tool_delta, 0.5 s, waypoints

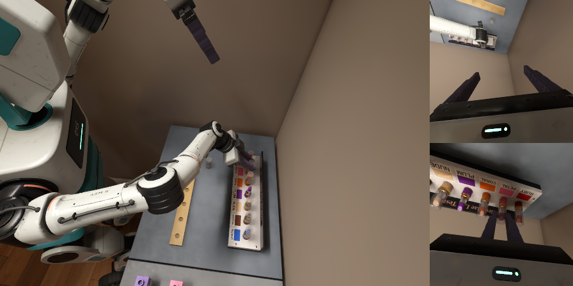R 181 763 495, 65 76 2, -4 0 100, 24. L -8 309 573, 48 87 14, -28 0 96, 128. Base. Camera 858, 4 79 62, 100 -5 0

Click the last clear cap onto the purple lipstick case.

R503500501500501500514 L500500500
